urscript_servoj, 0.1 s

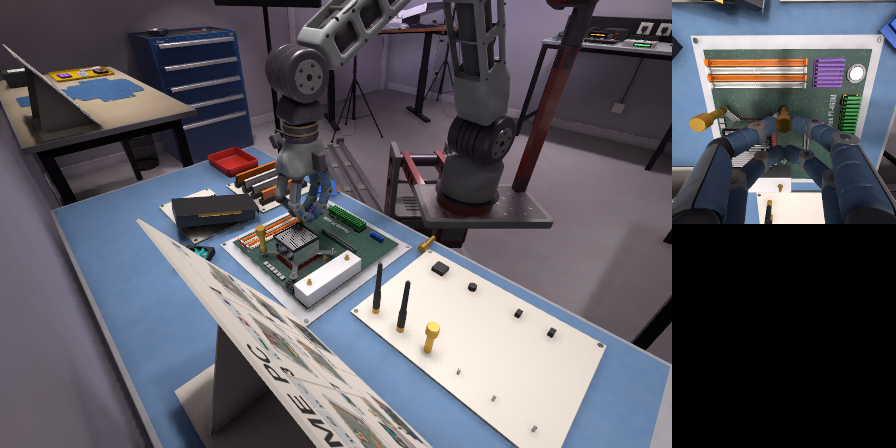R joints 55 21 102 0 57 169, 619 -433 79, 1 0 -100, -71 70 -1, 12, tips 18 -14 146, 18 14 146, -18 5 143, -18 -6 143. Torso joints 260. Base. Camera 1159 -365 439, -81 -1 -59, -1 100 -1
servoj([0.9671, 0.3595, 1.7778, 0.0083, 0.9992, 2.9477])
rq_move(231)
set_thumb([0.018, -0.014, 0.146])
set_index([0.018, 0.014, 0.146])
set_middle([-0.018, 0.005, 0.143])
set_ring([-0.018, -0.006, 0.143])
set_torso([0.260])
set_base([0.000, 0.000, 0.0000])

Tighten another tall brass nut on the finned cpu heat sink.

servoj([0.9670, 0.3575, 1.7810, 0.0084, 0.9982, 2.9216])
rq_move(255)
set_thumb([0.018, -0.005, 0.143])
set_index([0.018, 0.000, 0.141])
set_middle([-0.018, -0.002, 0.140])
set_ring([-0.018, 0.001, 0.140])
set_base([0.000, 0.000, -0.0003])
